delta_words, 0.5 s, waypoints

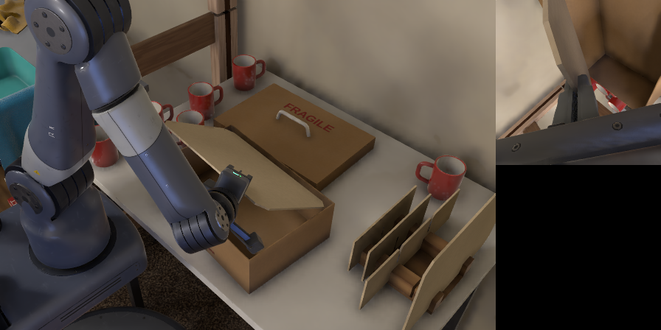R -16 697 698, 24 47 85, -42 84 -35, 3. Base. Camera 914, 0 68 74, 100 0 0

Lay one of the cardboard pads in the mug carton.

R right 2 down 82 tipaway 0 close 3 B500500500
